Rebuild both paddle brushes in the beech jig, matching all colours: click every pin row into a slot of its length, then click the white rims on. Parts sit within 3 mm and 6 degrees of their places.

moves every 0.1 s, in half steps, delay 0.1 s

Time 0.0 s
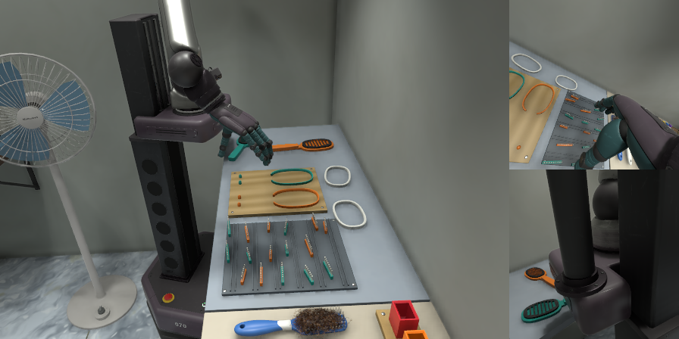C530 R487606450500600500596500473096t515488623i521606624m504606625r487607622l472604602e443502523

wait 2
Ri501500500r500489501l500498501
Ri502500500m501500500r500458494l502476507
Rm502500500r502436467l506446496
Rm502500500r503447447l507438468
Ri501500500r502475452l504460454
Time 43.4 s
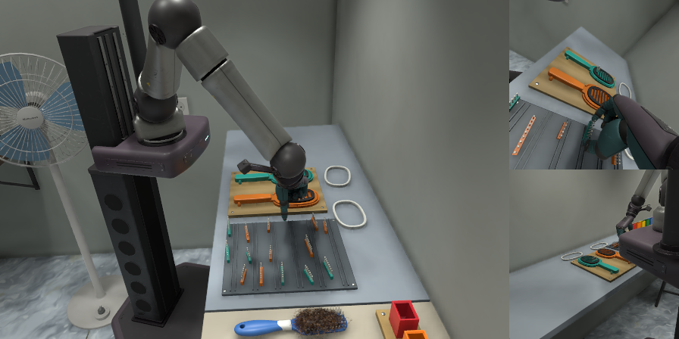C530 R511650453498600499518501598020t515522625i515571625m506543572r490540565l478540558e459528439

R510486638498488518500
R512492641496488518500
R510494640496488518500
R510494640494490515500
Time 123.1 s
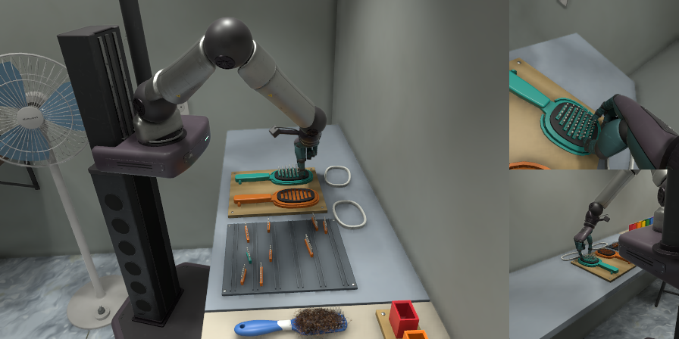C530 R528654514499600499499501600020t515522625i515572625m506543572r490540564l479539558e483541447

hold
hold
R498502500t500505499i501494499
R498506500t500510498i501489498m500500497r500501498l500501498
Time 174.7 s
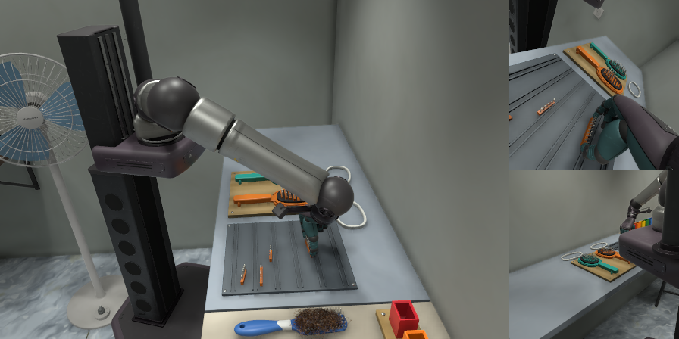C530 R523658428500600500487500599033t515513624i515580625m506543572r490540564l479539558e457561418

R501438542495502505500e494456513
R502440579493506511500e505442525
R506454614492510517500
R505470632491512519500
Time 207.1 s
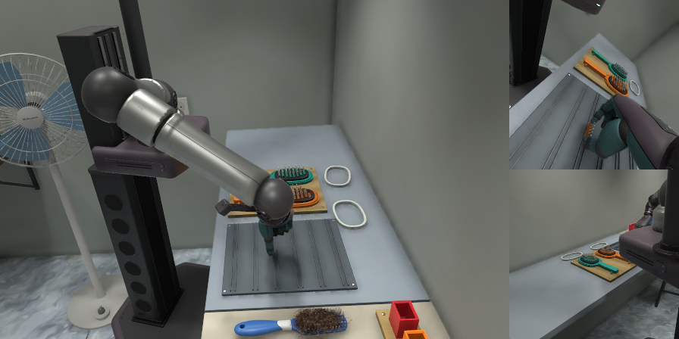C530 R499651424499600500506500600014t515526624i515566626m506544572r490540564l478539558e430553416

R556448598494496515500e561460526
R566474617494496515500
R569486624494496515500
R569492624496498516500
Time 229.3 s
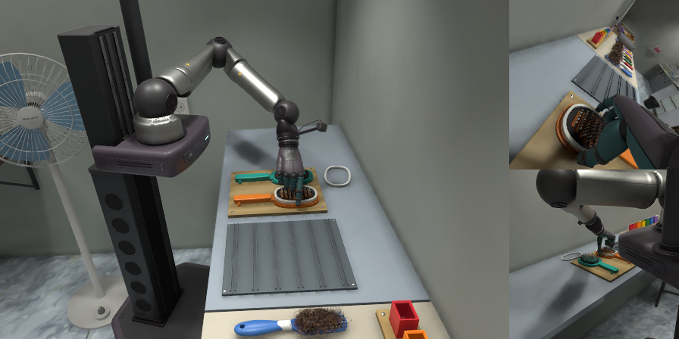C530 R521657484500600499501499400055t515499625i515594626m506545563r490543556l478541551e465573574

R496486498
R497478496t500502500i500499500m500500501r500500501
R496476498502500498500t500502500m500499505r500497503l500499504
R498478498m500498507r500498506l500499503
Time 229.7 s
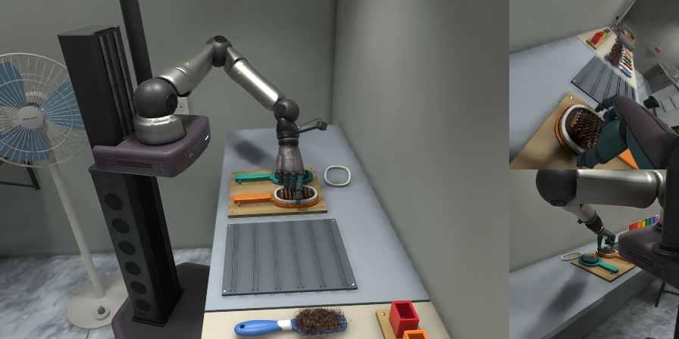C530 R521655483499600499501499400059t514496625i515597626m506545563r490543556l478541551e464571574

R498486498m500498508r500499504l501498506
Rm500500506r500500503l501499504
Ri500501500m500501504r500500502l501499504
Rt500505500i500494500m500501503r500500505l501500503
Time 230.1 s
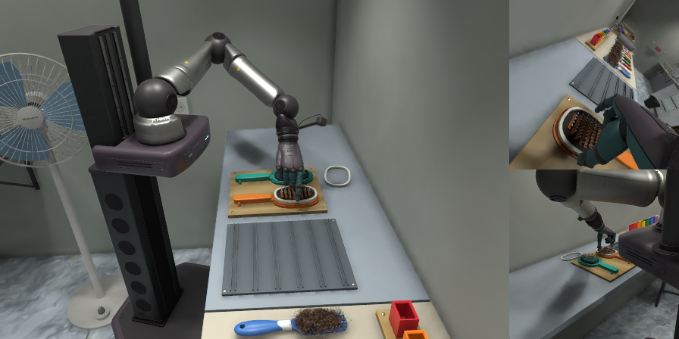C530 R521653483500600500501500400056t514498625i515595625m506543571r490540561l478539557e464569574

Rt500501500i500498500
Rt500505501i500494501m500500499r500500502l501500500
Rt500504500i500496500m500500501r500500501l500500501
Rt500503500i500496500l500499500
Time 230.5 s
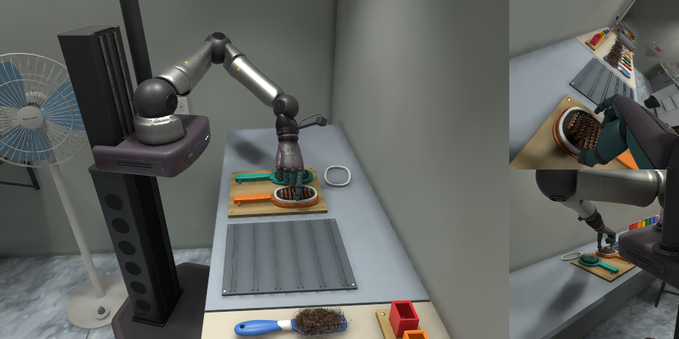C530 R521653483500600500501500400052t514501625i515592626m506544574r490540566l479539560e464569574

Rm500500501l500500501
Rt500502500i500497500
hold
Ri500498500l500500499
Rt500502500
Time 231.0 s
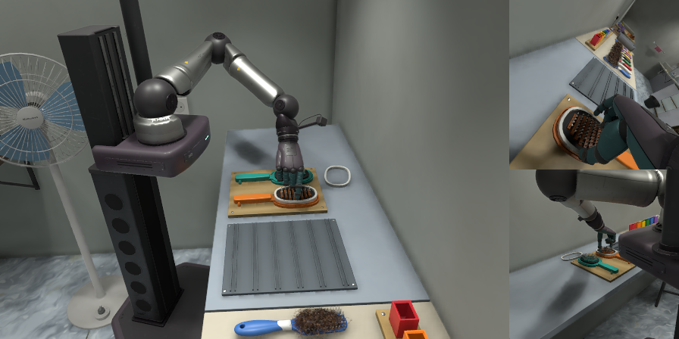C530 R521653483500600500501500400044t515505625i515586626m506544574r490540566l479539560e464569574

hold
Rt500502500
Rt500501500i500498500
Rt501505500i501493500m500500498r500500498l501500498
Rt500499500i500500499m499500500r501500500l501500500
Rt500504500i500496500m500500499r500500499
Rt500499500i499504500m500500501r500500501l500500501
R498504500i500503500
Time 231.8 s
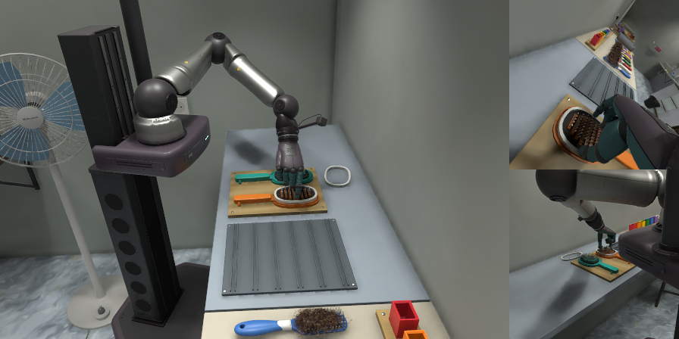C530 R521653483500600500501500400039t515509625i515582625m506544574r490540565l479539559e464569574

R498510500
R498518500
R498524498
R498526498
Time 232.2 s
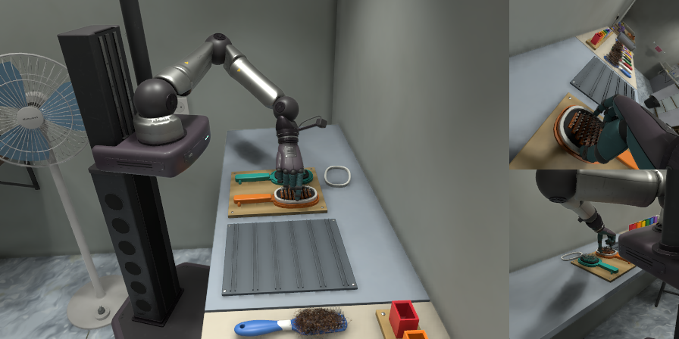C530 R521654483500600500501500400041t515508625i515585625m506544574r490540566l479539559e464570574

R498530500e504526502
R496532501t501501500e499528506
Re497530506
Rt502502500
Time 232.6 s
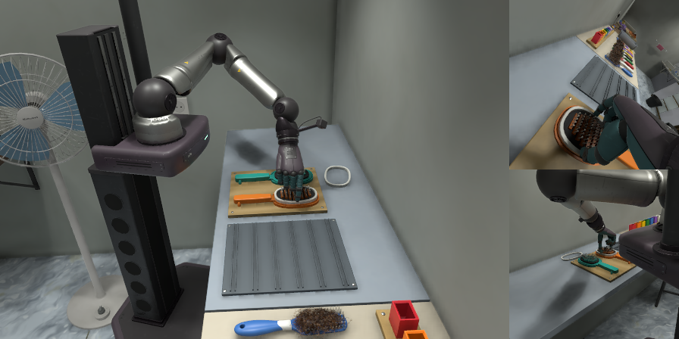C530 R521655483501600502501502400042t514507624i515585625m506544574r490540566l479539559e466570573

Ri500501501
hold
Rt503502501i500501501
R496522501
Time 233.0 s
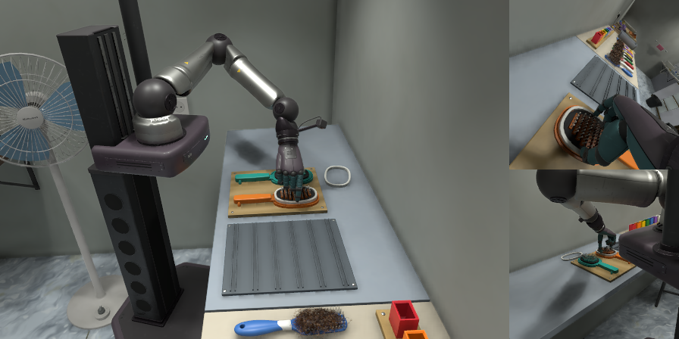C530 R521655483501600501501501400042t514507624i515585625m506544574r490540566l479539559e466570573

R496510501i500502500
R498500502t503495501i500509500
R498492502t503494501i500510500
R498480500t503486500i500516499
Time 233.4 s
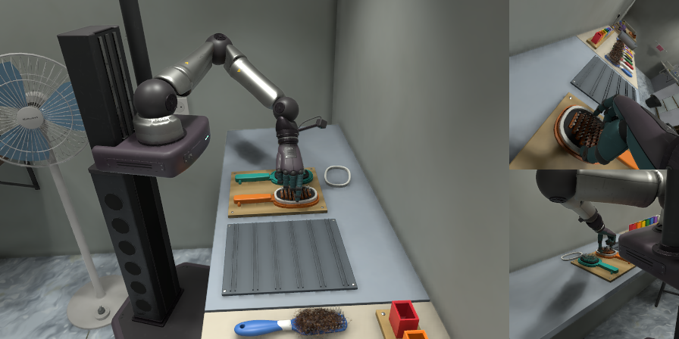C530 R521655483500600501501501400044t515507625i515589626m506544574r490540566l479539559e465570574

R500462500498498500500t500490500i501511499
R507454505498488500500t498495500i500503500
R518460516500474500500t498499500i500497501
R529470526500462500500
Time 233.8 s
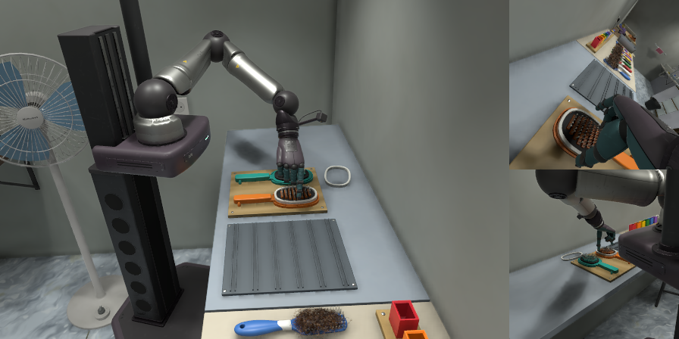C530 R521649484500600500505500400062t516495625i515601625m506544574r490540566l479539559e463567574

R536482533500456500500i500498500
R540490535500454500500e487464494
R542496536500454498500
R542498538500454498500
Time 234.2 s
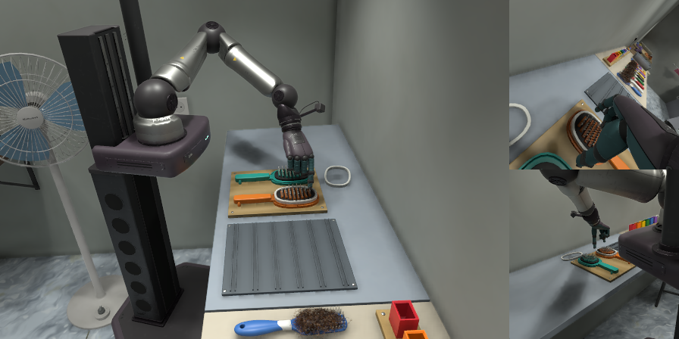C530 R528646490499600500530500404060t515496625i515597626m506544574r490540566l479539559e460560573

R542500538500454498500
R542500536500454500500
R542502536500452500500
R542502536500452500500
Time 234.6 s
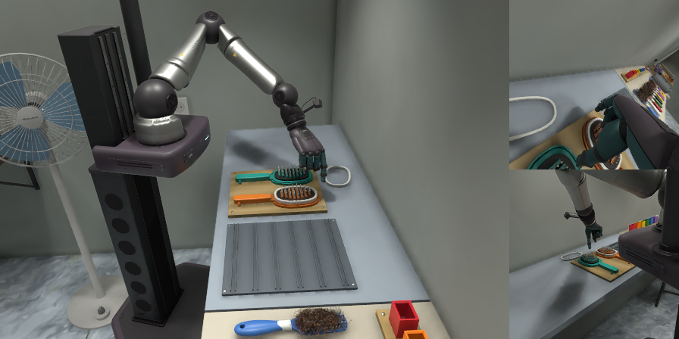C530 R535646496500600500554500416060t515496625i515598625m506544574r490540566l479539559e461552570

R542502536500454498500
R542502538500454498500
R542502538500454498500
R542502538500454500500
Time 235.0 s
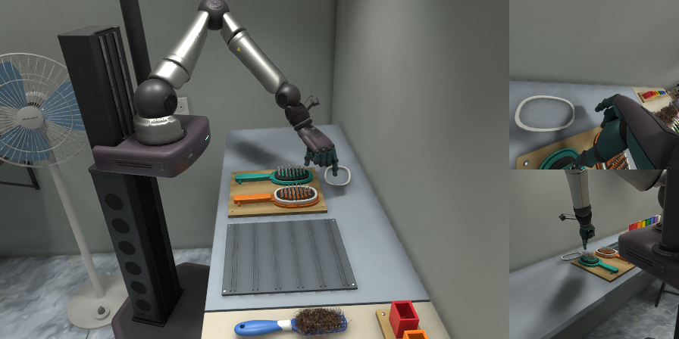C530 R542647501500600500573500431060t515496625i515598625m506544574r490540566l479539559e465540561

R542502536500454500500
R542502536502454500500
R542504536502454498500
R542506538502456498500
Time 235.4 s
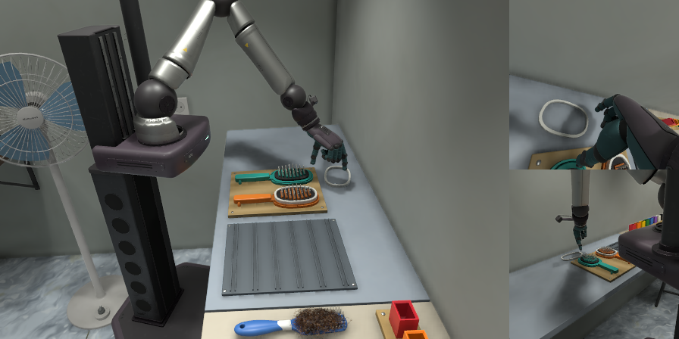C530 R549648508499600499589500453060t515496625i515598625m506544574r490540566l479539559e473529544

R544512538500462498500
R536520533500472498500
R525530523
R512530514
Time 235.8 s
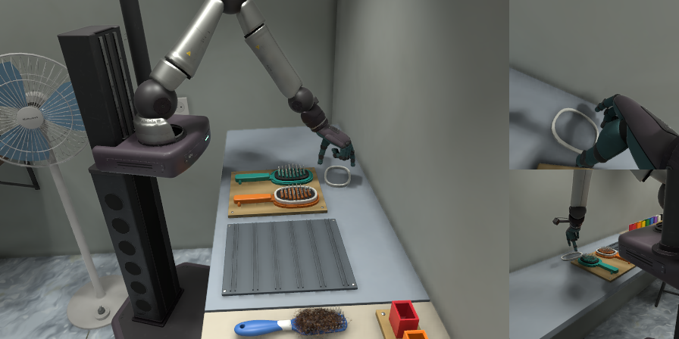C530 R557651515500600499597500476060t515496625i515598625m506544574r490540566l479539559e481525529

hold
hold
R498500498
hold
